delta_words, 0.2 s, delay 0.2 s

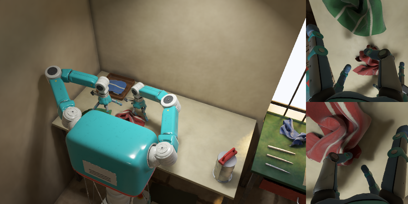R -89 1414 1307, 1 100 0, 83 -1 56, 33, tips 0 -23 123, 95 0 110, 0 23 123, -91 0 113. L -296 1321 1248, 0 100 -1, -33 1 94, 46, tips 0 29 123, 93 0 111, 0 -30 123, -96 0 108. Base. Camera 1460, 0 71 71, 100 0 0

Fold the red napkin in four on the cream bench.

R down 2 near 1 tipaway 0 close 9t500505500i502500499m500495500r495500496 L close 1t500500500i503500497m500500500r500500500 B500500500
